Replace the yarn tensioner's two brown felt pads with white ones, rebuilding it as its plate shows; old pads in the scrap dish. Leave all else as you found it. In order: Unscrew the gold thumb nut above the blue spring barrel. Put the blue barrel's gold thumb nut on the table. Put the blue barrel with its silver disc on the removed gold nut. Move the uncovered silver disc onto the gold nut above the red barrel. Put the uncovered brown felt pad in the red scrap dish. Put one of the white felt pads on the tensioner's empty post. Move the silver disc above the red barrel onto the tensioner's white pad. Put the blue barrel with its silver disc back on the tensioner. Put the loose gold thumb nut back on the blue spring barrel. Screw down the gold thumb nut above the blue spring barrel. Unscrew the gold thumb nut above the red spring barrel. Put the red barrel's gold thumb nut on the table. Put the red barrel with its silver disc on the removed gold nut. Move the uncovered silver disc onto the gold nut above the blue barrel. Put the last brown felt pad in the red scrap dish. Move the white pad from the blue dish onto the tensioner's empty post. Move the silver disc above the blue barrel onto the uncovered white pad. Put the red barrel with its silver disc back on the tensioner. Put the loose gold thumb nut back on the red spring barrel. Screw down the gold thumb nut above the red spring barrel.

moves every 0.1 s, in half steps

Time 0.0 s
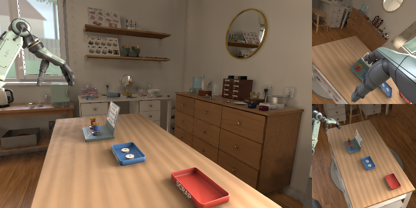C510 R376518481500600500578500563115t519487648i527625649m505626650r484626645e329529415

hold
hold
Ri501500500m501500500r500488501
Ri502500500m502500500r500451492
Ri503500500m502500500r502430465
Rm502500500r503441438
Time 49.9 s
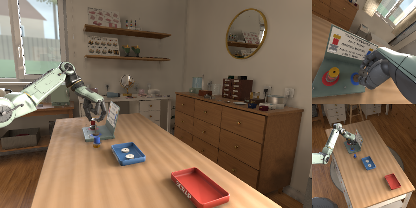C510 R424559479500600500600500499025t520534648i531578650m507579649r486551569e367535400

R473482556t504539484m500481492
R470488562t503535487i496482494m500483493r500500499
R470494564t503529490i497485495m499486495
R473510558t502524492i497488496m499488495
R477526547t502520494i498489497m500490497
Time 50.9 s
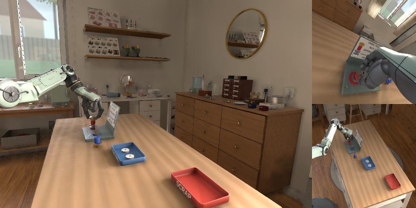C510 R414563499500600500600500499026t519533648i531578650m507579650r486552568e364523413

Rt502527491
Rt502520494i498490497m500490496
Rt500507498i499497499m500497499
Rt500499500i500501500m500501500
Ri500501500
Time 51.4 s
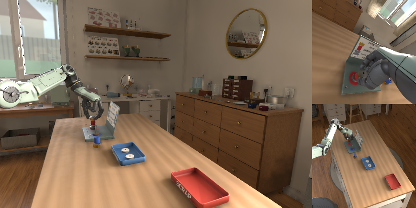C510 R414563499500600500600500499028t519532648i532579650m507580650r486552568e364523413

Rt500499500i500501500m500501500
Ri500501500m500501500
Rt500498500i500503500m500503500
Rt500494500i499506500m500506500r500499503
Rr500499506
Rt500496500m501503500r500499506
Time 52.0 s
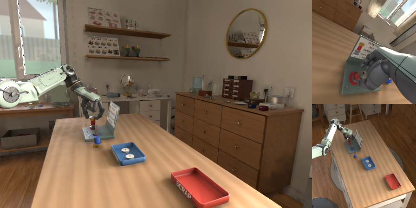C510 R414563499500600500600500499040t519526648i531585650m507586650r487551571e364523413

R500496500r500499507
R500478498r500499505
R502462494r500498505
R512462475
R523474455
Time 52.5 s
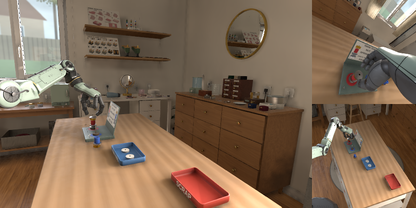C510 R415557498500600500600500499042t519525648i531586650m508587650r487549579e364524412

R529488442
R530496436
R530504436
R530508438
R525518449
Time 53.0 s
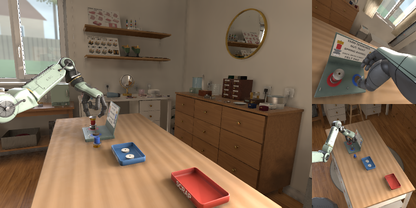C510 R422555482500600501600500499042t519525648i531586650m508587650r487548580e368534401

R516524465
R509516481
R502506494
hold
hold
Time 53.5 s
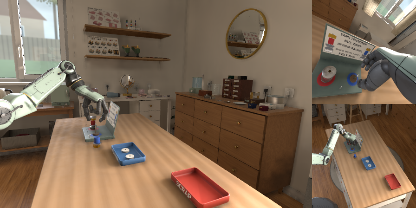C510 R426559475500600500600500499042t519525648i531586650m508587650r487548580e368537397

hold
Rt500496501i499506501m499495498
Rt500485503i496519503m498480485
Rt500472501i493529501m499469463
Rt501469498i492529497m500473453
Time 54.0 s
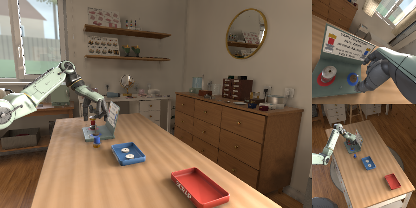C510 R426559475500600500600500499061t519504651i525611652m506559622r487548580e368537397

Rt501477497i493519496m501488463
Rm501497478
Ri498503499m501499490
Rm501500494
Rt500505501i500499500
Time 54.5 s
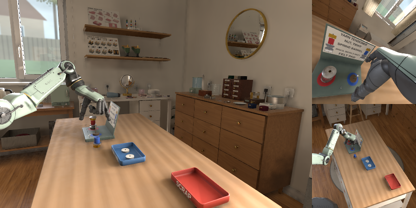C510 R426559475500600500600500499082t520488648i520625648m508552591r487548580e368537397

R500508500t500509501i500495501m500500499
R500516500t500511501i500493501
R500518500t500511500i500493500
R500516500t499510500i499494499
R500516498t499511500
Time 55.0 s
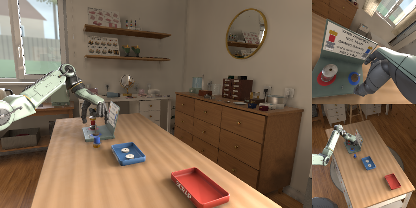C510 R426563475500600500600500499058t519504649i520610651m508552590r487548580e368538396

R500516498t500509498i500495499
R500516500t501510491i500493499
R500516500t502511484i500490495
R500516500t502510483i500490490
R500514500t501505490i501491486
